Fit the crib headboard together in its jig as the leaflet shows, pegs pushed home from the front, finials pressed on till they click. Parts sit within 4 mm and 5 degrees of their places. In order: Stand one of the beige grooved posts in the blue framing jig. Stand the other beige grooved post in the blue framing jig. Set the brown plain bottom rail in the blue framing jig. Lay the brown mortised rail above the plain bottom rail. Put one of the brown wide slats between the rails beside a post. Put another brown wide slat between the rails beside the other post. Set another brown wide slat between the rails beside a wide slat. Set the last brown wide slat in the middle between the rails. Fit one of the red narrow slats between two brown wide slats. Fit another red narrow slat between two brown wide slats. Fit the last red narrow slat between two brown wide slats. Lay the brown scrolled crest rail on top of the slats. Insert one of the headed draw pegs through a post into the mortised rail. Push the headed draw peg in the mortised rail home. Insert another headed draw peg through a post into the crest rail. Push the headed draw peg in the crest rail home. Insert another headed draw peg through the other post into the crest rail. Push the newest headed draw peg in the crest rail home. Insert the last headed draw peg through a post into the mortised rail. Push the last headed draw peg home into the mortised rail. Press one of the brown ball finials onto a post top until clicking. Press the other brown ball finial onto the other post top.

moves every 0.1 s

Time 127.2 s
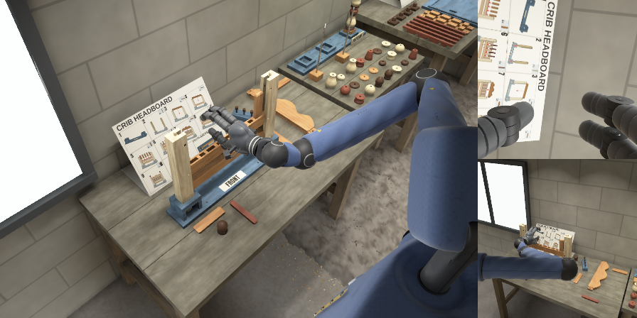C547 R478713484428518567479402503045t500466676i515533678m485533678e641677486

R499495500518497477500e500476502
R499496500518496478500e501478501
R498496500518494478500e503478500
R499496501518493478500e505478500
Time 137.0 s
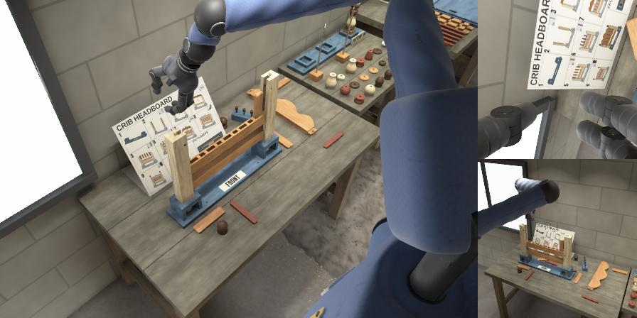C547 R442684478454584529569555453040t500468676i515531678m485531678e587591476

B499512525
hold
hold
hold
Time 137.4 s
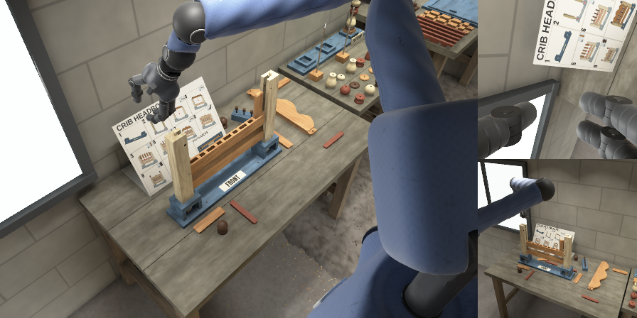C547 R433684472452584527571555456040t500468676i515531678m485531678e578591475

hold
hold
hold
hold
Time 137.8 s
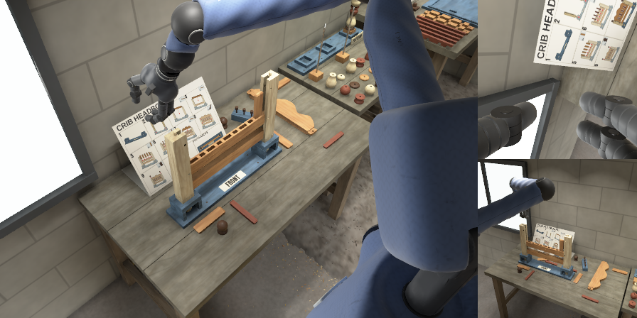C547 R432684471452584527571555456040t500468676i515531678m485531678e576591475

hold
hold
hold
R503503505498505500500
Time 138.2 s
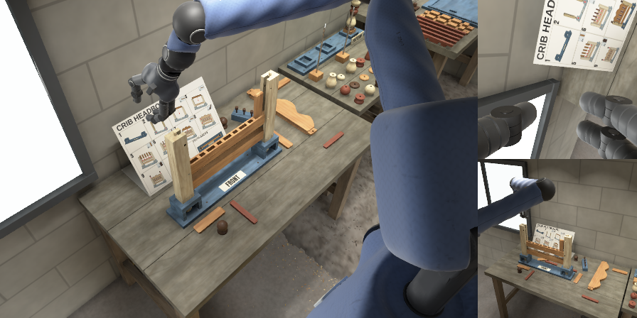C547 R433684471452584527571555456040t500468676i515531678m485531678e577591475

R507509513494511501500
R512516522491516502500
R516519529489520502500
R518522533487524502500e510518506
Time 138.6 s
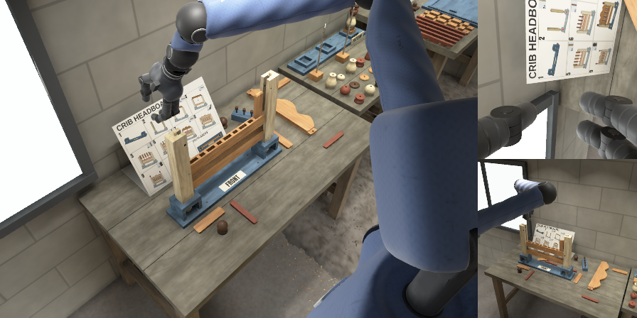C547 R437690480456586526559549436040t500468676i515531678m485531678e580596477

R518523534486525502500e507517505
R517524532487525502500
R517525530487525502500
R515527525487525502500
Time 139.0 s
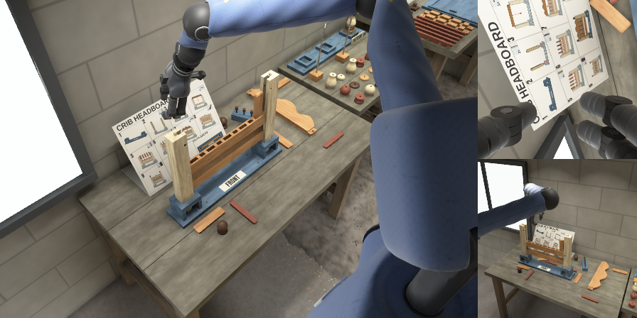C547 R444702495463590523529535411040t500468676i515531678m485531678e583603479

R514528521487526502500
R512529516487526502500e497518504
R511530512489526501500
R509531508491527500500
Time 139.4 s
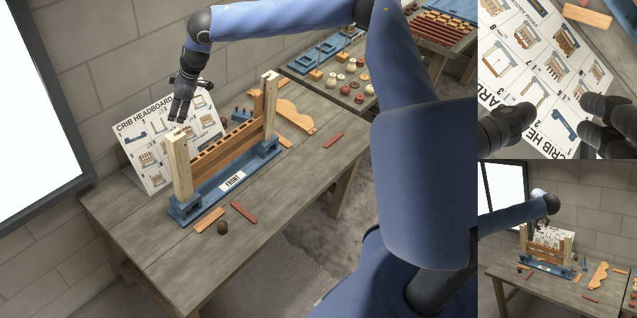C547 R450715503469593519493517402040t500468676i515531678m485530678e582611480

R508531506493527500500
R507533503493528499500
R507534501493528499500e482518503
R506534498494528499500e481517502
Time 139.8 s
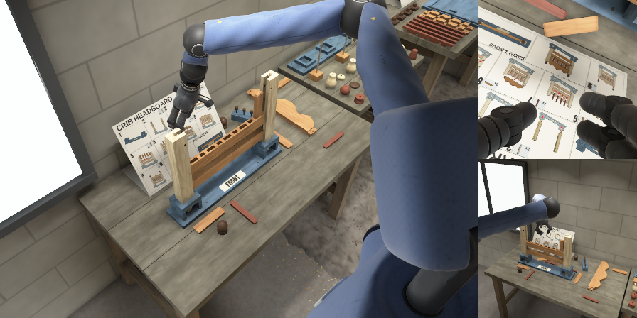C547 R453729505478596519454507411040t500468676i515531678m485530678e576618482

R506534497494528499500e482520502
R505536495493528499500e480521501
R504535495493528499500
R504536493493528499500
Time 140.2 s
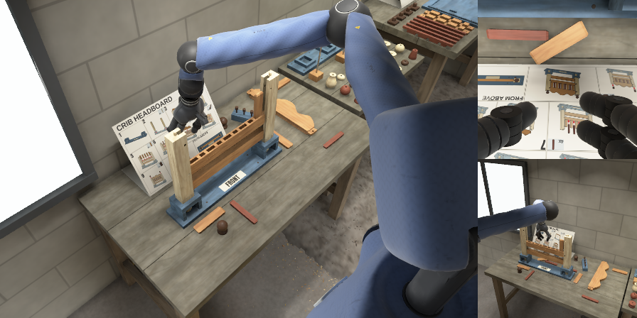C547 R455745504487598516423500436040t500468676i515531678m485530678e569625482

R504536492493528500500
R504537492493528500500
R504537493494528499500
R503536493494528499500e484525498
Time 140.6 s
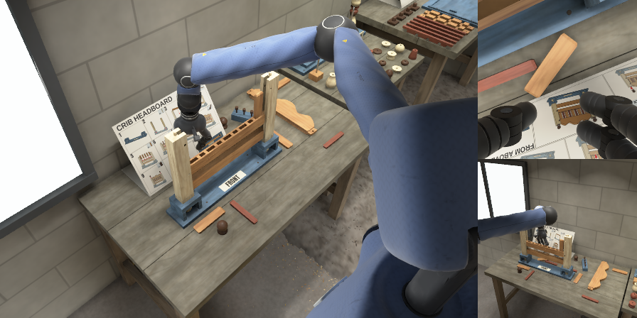C547 R457759501493599511405497468040t500468676i515531678m485530678e563636482

R504536493493527499500
R504533494493526500500
R504531493494524500500
R503523495496518500500
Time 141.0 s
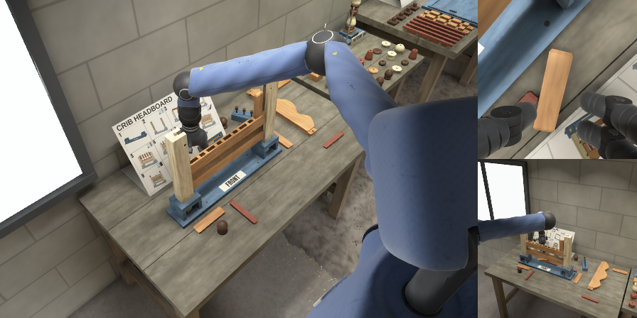C547 R459776499498600502401497511040t500468676i515531678m485530678e560646481

R502516496497512500500
R501507497499507500500
hold
R500497499500500500500
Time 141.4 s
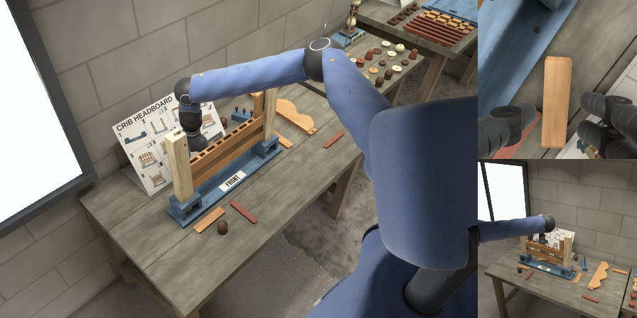C547 R459780498498600500403498522040t500468676i515531678m485530678e559650481

hold
hold
hold
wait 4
R500507499
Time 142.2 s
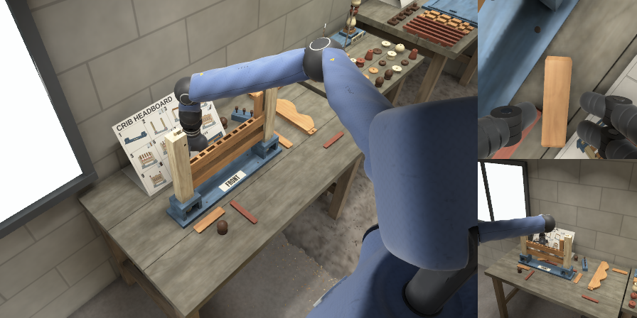C547 R459780498498600500402498522040t500468676i515531678m485530678e559650481

R500516499
R501523499e492513497
R500523499e491512497
R500519498
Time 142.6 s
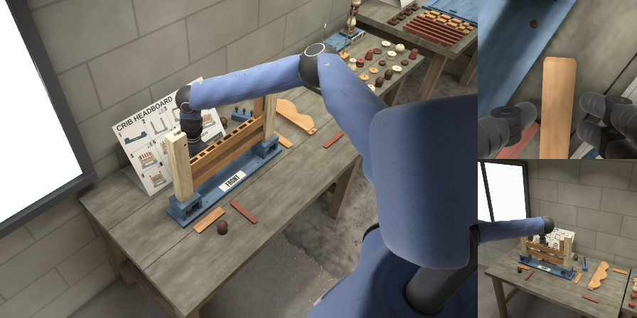C547 R459790498499600499402499522040t500468676i515531678m485530678e557654480

R500513498
R500507499501500500500
R500505499
R500502498
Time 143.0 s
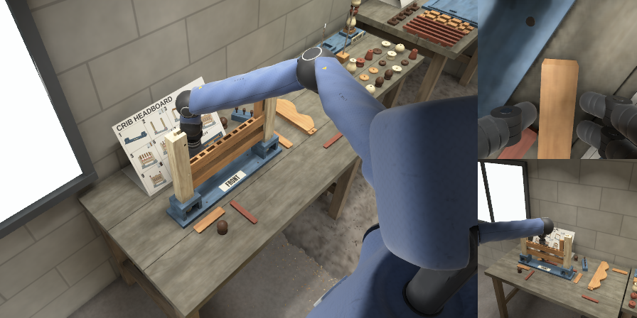C547 R459793498499600500402499522040t500468676i515531678m485530678e555657479

hold
hold
Rt500504500i500495500m500496500
hold
Rm500496500
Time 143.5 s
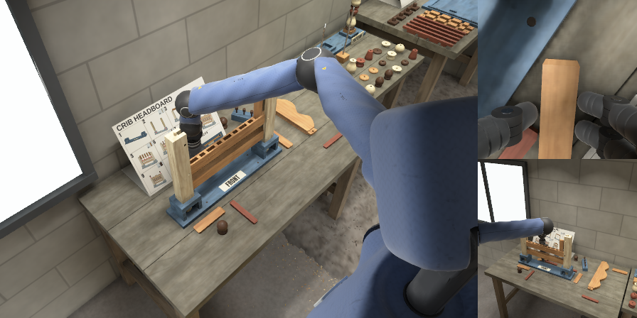C547 R459793498499600500402499522036t500470676i515528678m485528678e555657479

R500501499t500504500i500495500m500496500
Rt500504500m500496500
hold
Rt500503499m500499499
Rt500509497i500495498m500495498
Rt500514496i500491497m500491497
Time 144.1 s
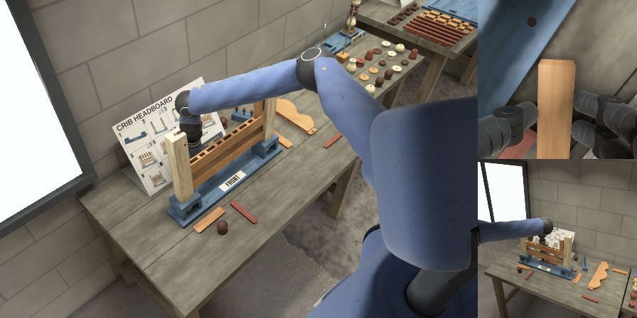C547 R459793498499600500402499522031t500471676i515524678m485524677e555657479

Rt500515496i500490497
R500494499t500514496m500491497
R500483499i500490497
R500470499
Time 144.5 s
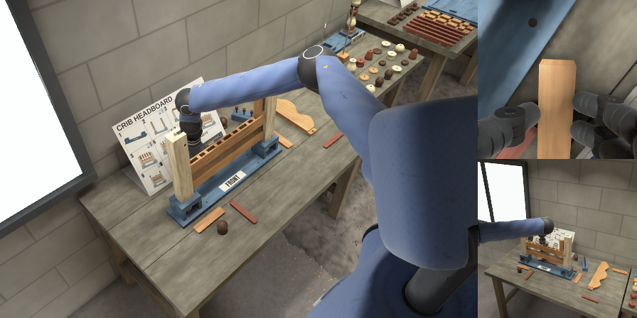C547 R459790498499600500402499522029t500472676i515523678m485524677e556656480

R501459500
R503452502500501501500e510477504
R506445506501502501500e515473504
R508439508501502501500e517472504
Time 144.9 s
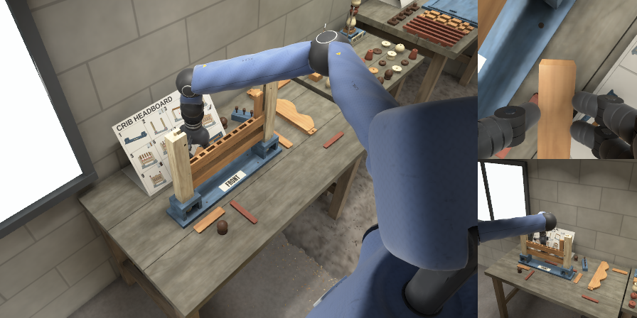C547 R461769500497600502403497524029t500472676i515523678m485524677e563646482

R508436509501502501500
R508435510501503501500
R509436511501503501500e516472501
R509435511501503501500e515472500
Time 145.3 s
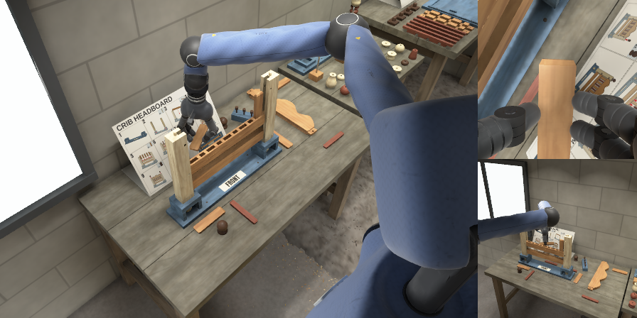C547 R464743505495600503404494527029t500472676i515523678m485524677e572634483

R509435510501504501500e514473499
R510436509502505502500e518476498
R511434509502508505500e526477498
R514438507501511509500e538478497
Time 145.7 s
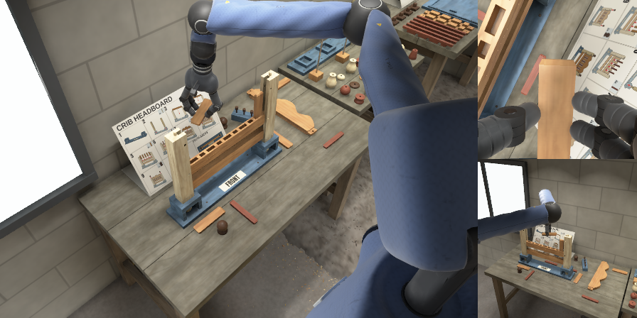C547 R468717510489599507408487536029t500472676i515523678m485524677e582623482

R516441504499514514500e551481495
R517450501497516517500e559495494
R516461499496517520500e566509492
R514472497496517521500
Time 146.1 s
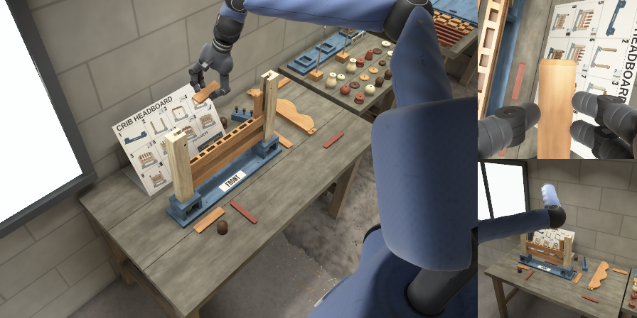C547 R474698511466594508424468557029t500472676i515523678m485524677e606619480

R514481494496518522500
R513486493496518523500
R513491492496518523500
R512495491496518523500
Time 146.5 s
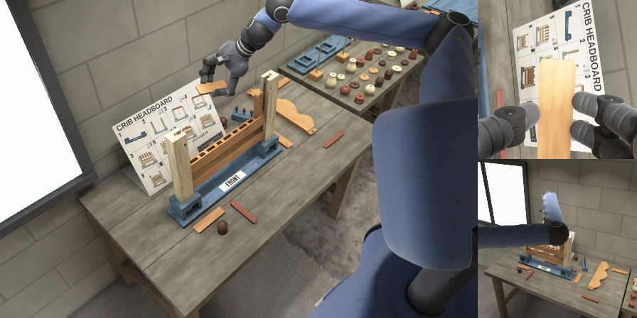C547 R479693509442580515454453575029t500472676i515523678m485524677e632628474

R511498489496518523500
R511502488496518523500
R510503488496518523500
R510505488496517523500
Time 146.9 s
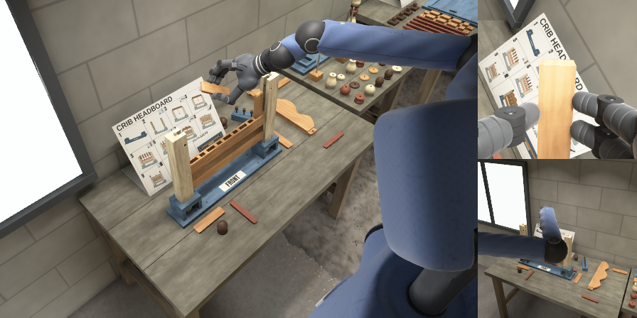C547 R483693505426560529492449586029t500472676i515523678m485524677e653637465

R509506488496517523500
R509507487496518523500
R508507486496519523500
R506508485497518522500
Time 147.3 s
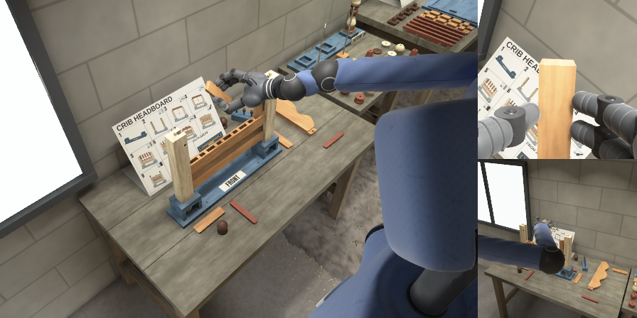C547 R486695501420538546529458586029t500472676i515523678m485524677e664641458

R505508485497517521500
R504509485497516520500
R502509486498514518500
R500510486498513516500
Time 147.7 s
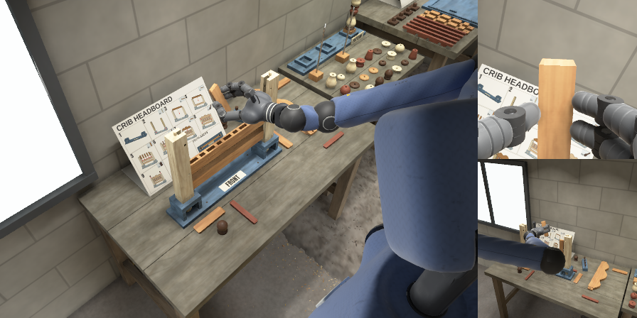C547 R488698496423520561556474579029t500472676i515523678m485524677e662644460

R499510486498512514500
R498511485499511513500
R494515482499508513500
R488522476499505514500e442535525
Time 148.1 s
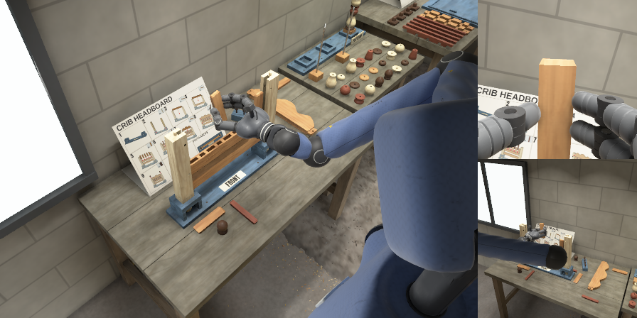C547 R486702490429509569569489572029t500472676i515523678m485524677e646652468

R484527472499503513500e438541522
R482530472500502511500e440544517
R485529477500502508500e453543509
R491526485e474536501
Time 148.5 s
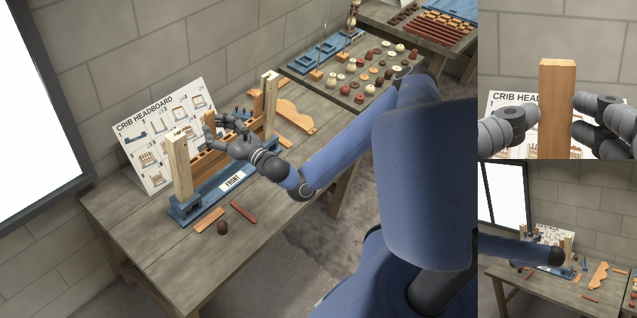C547 R480713480429501571571500571029t500472676i515523678m485524677e625668474

R497519493e493523497
R500509497
hold
R499500498
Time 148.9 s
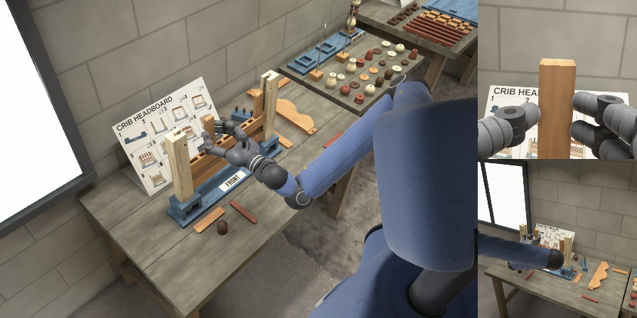C547 R480717480430500571571500570029t500472676i515523678m485524677e622674474

hold
hold
R500504498499500501500
R500509498499499502500e507505497
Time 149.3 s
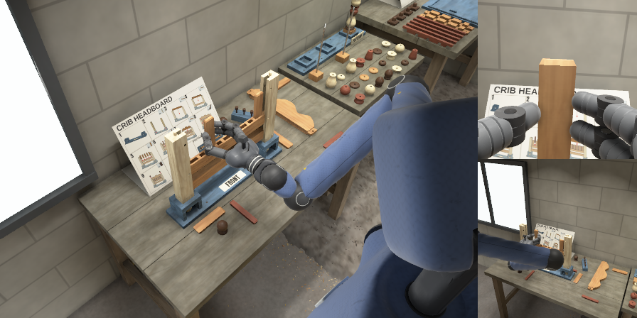C547 R480719479430500571571501570029t500472676i515523678m485524677e621675474

R500512499e507510495
R501512499e506510495
R500511498e503509496
R500510498e503508496
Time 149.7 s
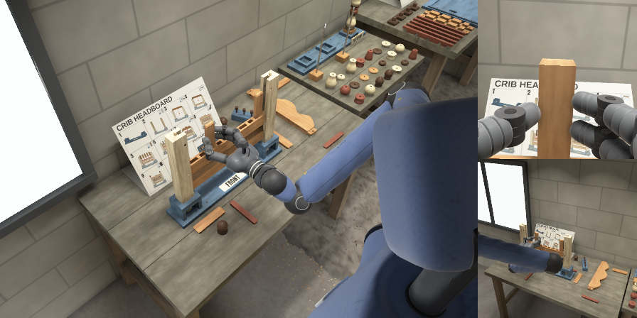C547 R480724480429500571571502571029t500472676i515523678m485524677e623679472

R500506498
hold
hold
Rt500507498i500494498m500495499
Rt500501500i500499500m500499500e506501498
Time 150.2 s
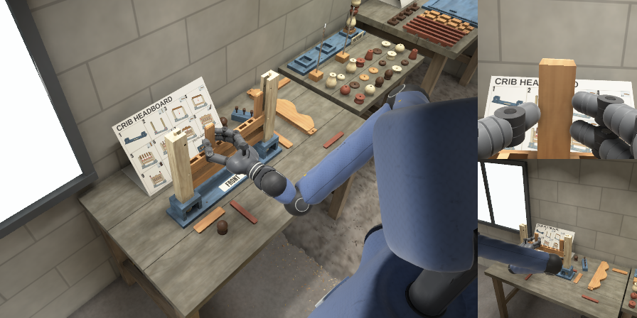C547 R480726479429500571571502571029t500472676i515523678m485524677e623681471

Rt500499500i500502500m500502500
R501499498t500498500i500503500m500503500
Rt500497500i500504500m500504500
Rt500493500i500509500m500508500
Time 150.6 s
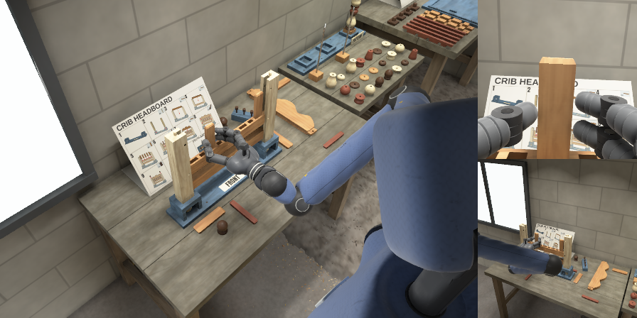C547 R480726479429500571571502571036t500468676i515527678m485528678e624682471

hold
Rt500497500i500506500m500506500
hold
hold
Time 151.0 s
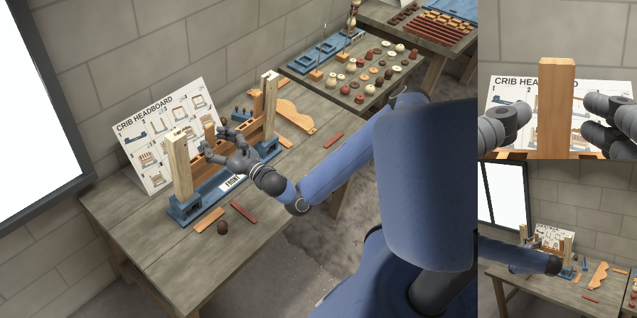C547 R480726479429500571571502571048t500464676i515534678m485534678e624682471

hold
Re506503497
R504498494e511506494
R512499487e516509491
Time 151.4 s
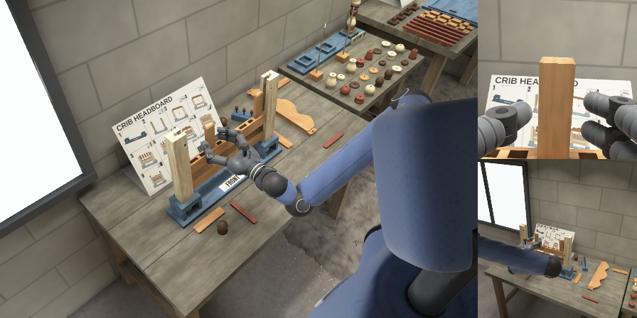C547 R481726479429500571571502571048t500464676i515534678m485535678e626683470

R516498482e518510489
R517499481e519511488
R512498485e515507491
R506499492
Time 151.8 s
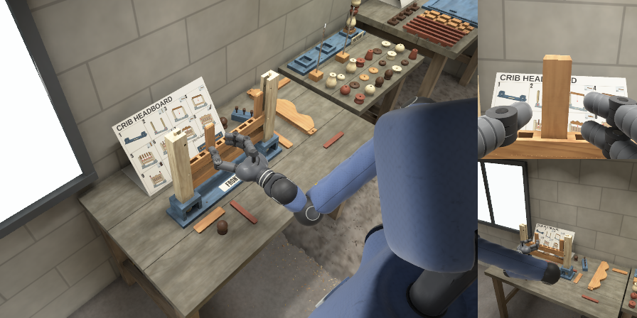C547 R487726472429500571571502571048t500464676i515534678m485535678e632688465

hold
hold
hold
R508493507500500496500t500508500i500492500m500492500e521485497
